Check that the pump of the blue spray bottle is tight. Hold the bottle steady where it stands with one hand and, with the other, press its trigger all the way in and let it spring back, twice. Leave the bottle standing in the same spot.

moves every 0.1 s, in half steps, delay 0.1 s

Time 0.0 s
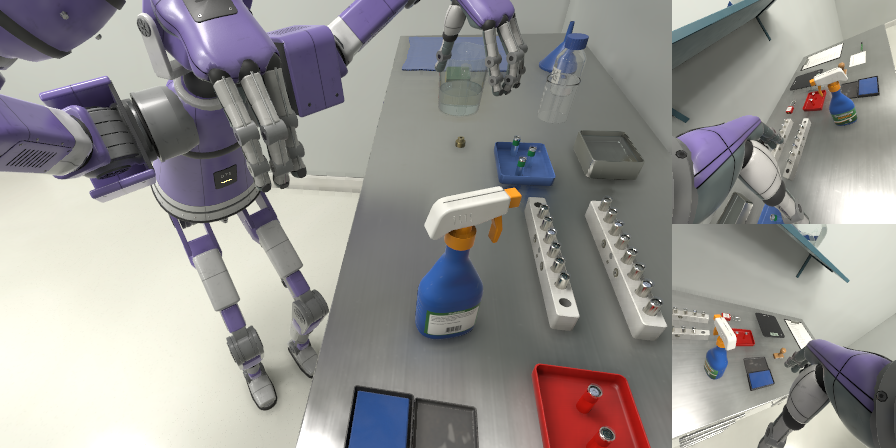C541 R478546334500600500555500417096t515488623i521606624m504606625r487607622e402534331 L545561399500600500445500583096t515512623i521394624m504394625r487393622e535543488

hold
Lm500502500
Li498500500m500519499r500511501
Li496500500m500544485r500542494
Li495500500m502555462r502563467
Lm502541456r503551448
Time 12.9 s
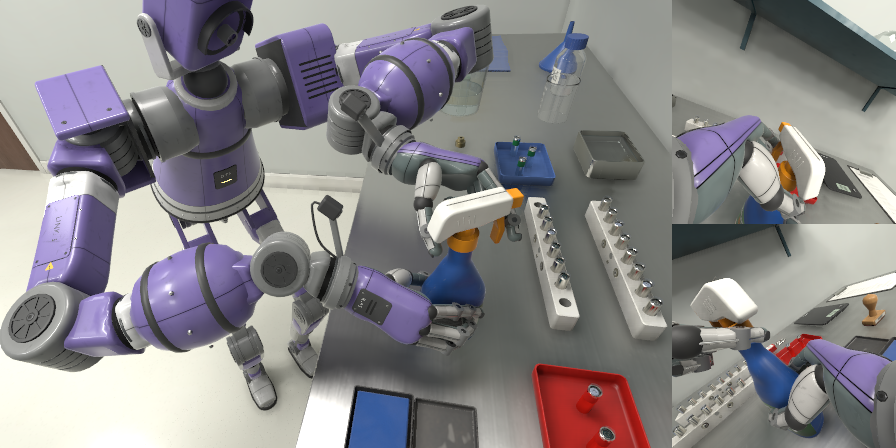C541 R528606332576548544551500414049t515519624i520585629m505580626r488583622e406600322 L532580332513548413401512492053t515499624i515406626m507457571r490460563e548558427

Li500502500r500500502
Lt500499500i500504500m500500501
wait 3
Lt500499500
Lt500494500i500505500
hold
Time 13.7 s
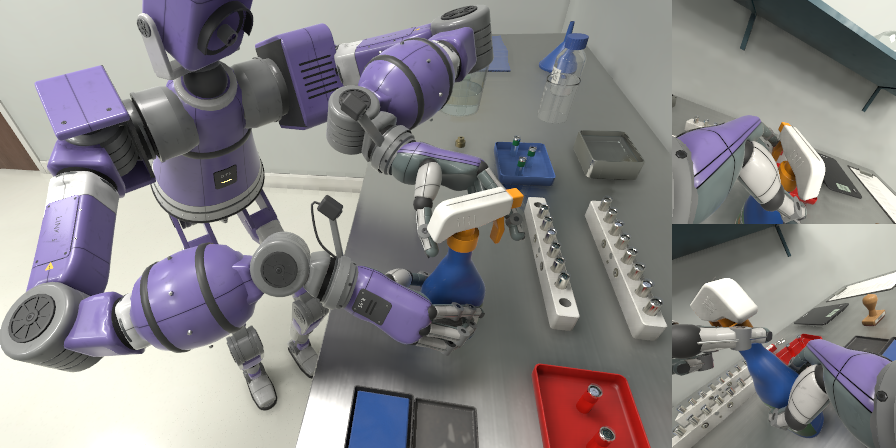C541 R528606332576548544551500414049t515519624i521585629m505580626r488583622e406600322 L532580332513548413401512492054t515500624i515406625m506457574r490460566e548558427

Lt500494500i500505500
Lt500495500i500505500
Lt500495500i500505500
Lt500495500i500505500
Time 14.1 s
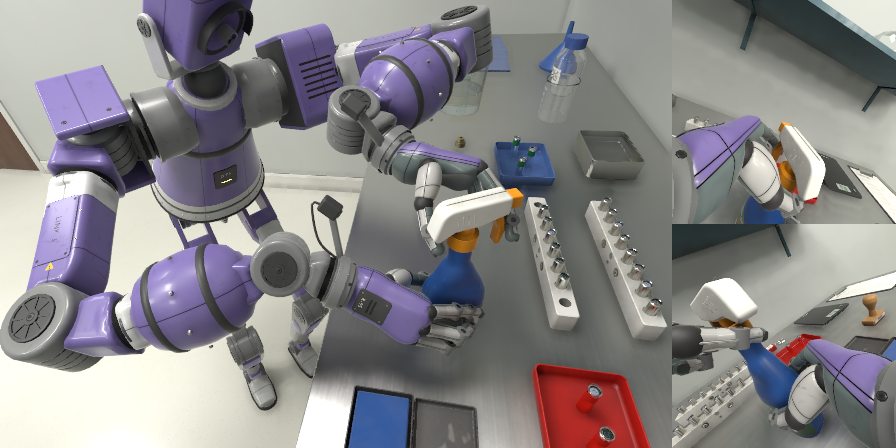C541 R528606332576548544551500414049t515519624i521585629m505580626r488583622e406600322 L532580332513548413401512491043t515493624i515412625m506457574r490460566e548558427

Lt500495500i500499500
Lt500496500i500499500
Lt500496500
Lt500501500i500502500
Lt501487499i501516500m500500499r500500499
Lt502473495i502529496m500500497r500500497
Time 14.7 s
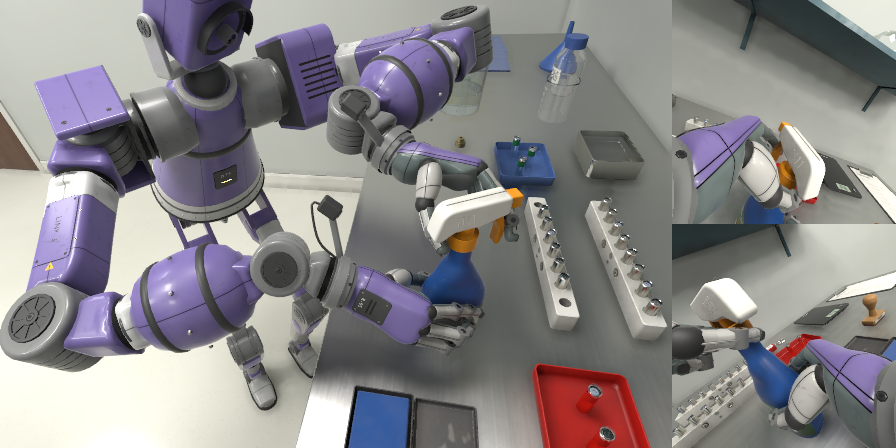C541 R528606332576548544551500414049t515519624i521585629m505580626r488583622e406600322 L532580332513548413401512492038t515488624i515413625m506457574r490460566e548558427

Lt502465492i503536493
Lt502466491i503531493m500500497r500500497
Lt503461487i504530491m500500497r500500497
Lm500500497
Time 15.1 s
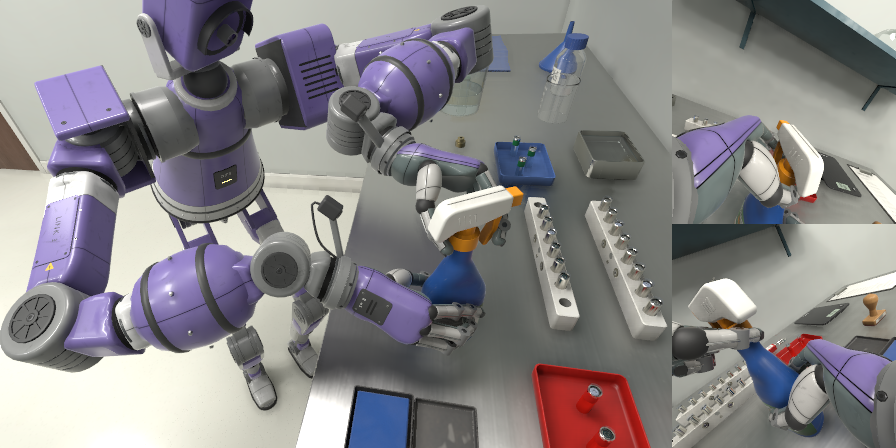C541 R529606332576548545551500414049t515519624i521585629m505581626r488583622e407600322 L532581332512548413401511492026t516482624i515425625m507457570r490460562e548558427

Li504530491m500500497r500500497
Rt501519496 Lt502463488m500500497r500499497
hold
Lt502464488m500500497r500499498
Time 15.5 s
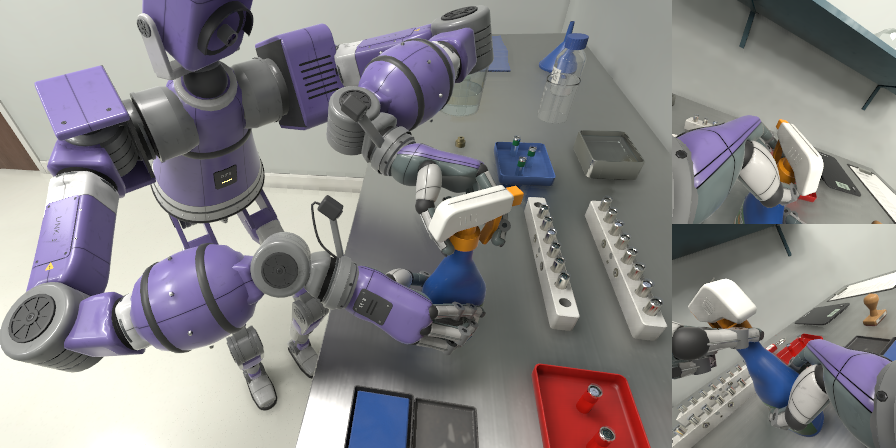C541 R529606332576548545551500414049t515519624i521585629m505581626r488583622e407600322 L532581332512548413401511492025t516481624i515425625m507456566r490459558e548558427

Lt502466490i504528492
Lt501483497i502514498m500500499
Lt500500499i500500501m500500502r500500501
Lt500501500i500499500m500500502
Li500500499
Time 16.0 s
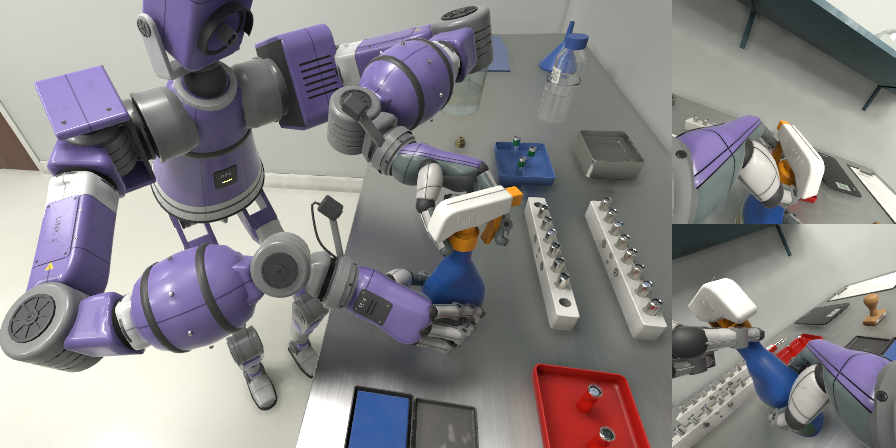C541 R529606332576548545551500414049t515519624i521585629m505581626r488583622e407600322 L532580332513548413401511492033t515486624i514420625m507457566r490459557e548558427

Lt500497500i500504500
Lt500498500i500503500
Lt500505499i500497500m500500503r500501503
Lt500511499i501491500m500500505r500501505
Rt502519496i500503499m499483495 Lt500516499i501485500m500500506r500501506
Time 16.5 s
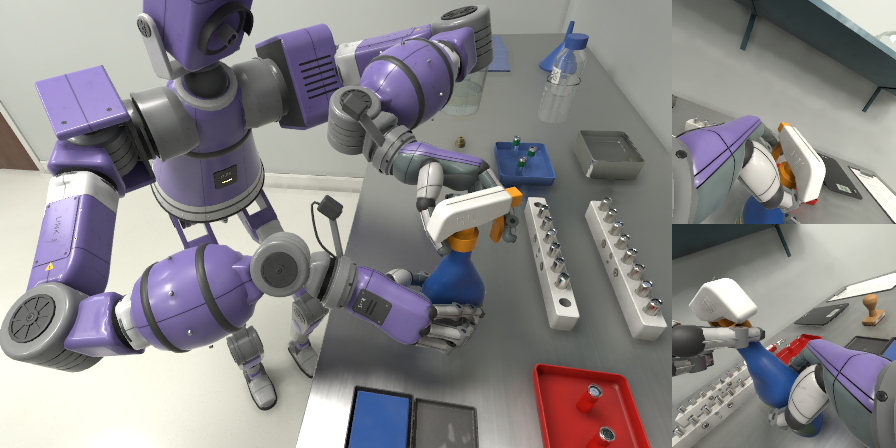C541 R528606332576548544551500414049t515519624i521585629m505581626r488583622e406600322 L532580332513548413401512491038t515489624i514415625m507457567r490459559e548558427

Lt500510500m500500505r500500505
Lt500503501i500497500
Li500504500
hold
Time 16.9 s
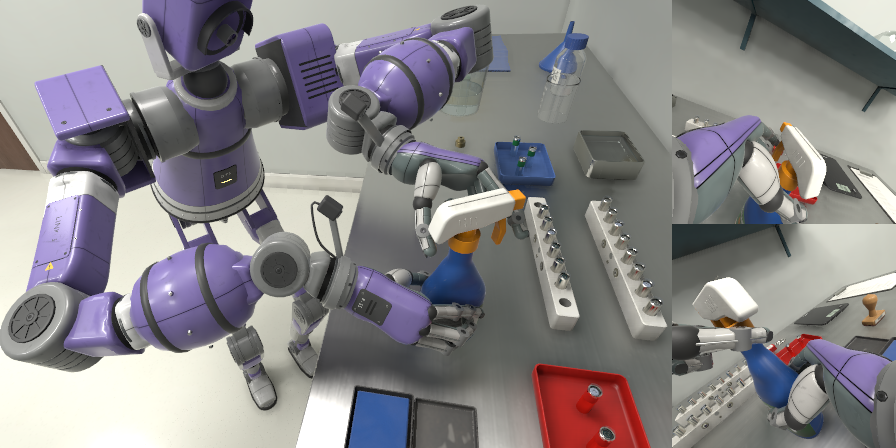C541 R528606332576548544551500414049t517519624i521585629m504580626r488583622e406600322 L532580332513548413401512492059t515503624i515401625m507457573r490460565e548558427

Lt500499500
Rt499519496m500484496
hold
Rt498518496i501505499m500485496
Rt499509499i500501500m500493499 L497496514
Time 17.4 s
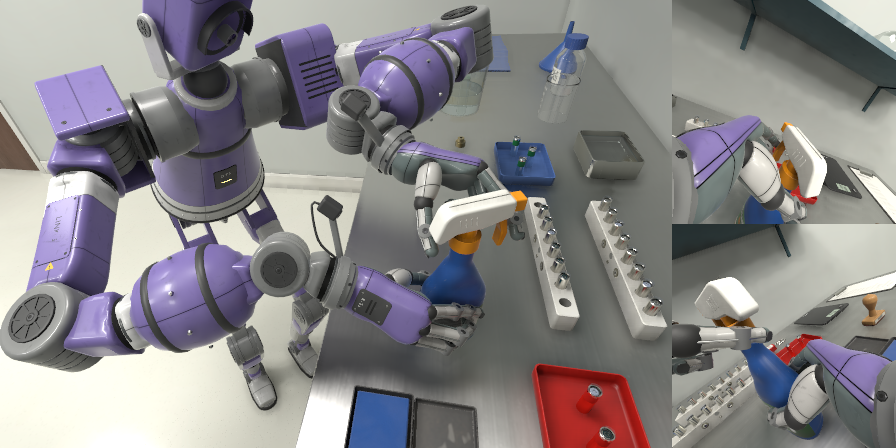C541 R528606332576548544550500414049t517519624i521585629m504580625r488583622e406600322 L532580332513548413401512492055t515501624i515406625m507457574r490459566e548558427

Rt501500500m500499500 L496488535
Rt500499500m500501500r500501500 L493476558504502498500
Rt500499500i500502500m500501500r500502500 L489464575509508496500
Rt500499500m500502500r500503500 L487456584514512496500
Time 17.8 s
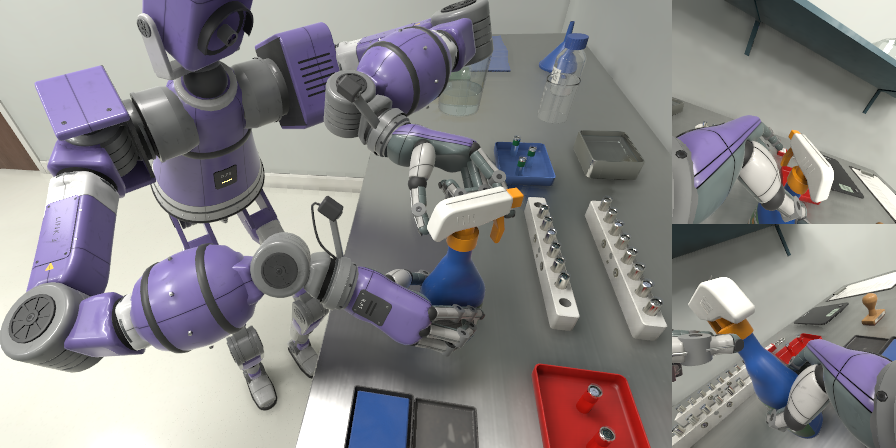C541 R528607332576548544550500414053t517516624i521586629m504581626r488584622e406601322 L530576343512550414401513494055t515501624i515406625m507457574r490459566e550555437

Rt500498500i500501500m500503500r500504500 L488452586517514495500
R488494492t499485500i500509499m500513500r500510500 L490456572515514495500
R468484481t498484500i500514497e466482491 L491464554513510494500
R447472469i500515497e446468487 L494478531507506497500
